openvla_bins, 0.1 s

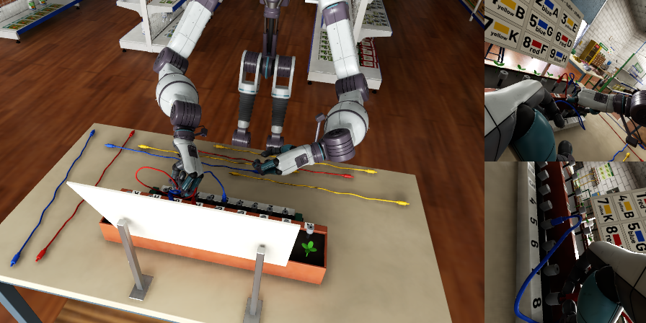R -202 101 1079, -47 85 24, 57 50 -65, 0, tips 20 41 132, 28 65 135, 9 56 78. L 53 -8 1094, -78 -2 63, 53 -56 64, 12, tips 24 -35 134, 26 -81 135, 9 -54 93. Base. Camera 861, 4 -75 -66

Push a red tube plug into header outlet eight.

128 128 128 128 128 128 0 128 128 128 128 128 128 128 128 128 128 128 128 128 128 128 27 128 128 128 128 128 128 128 128 128 128 128 128
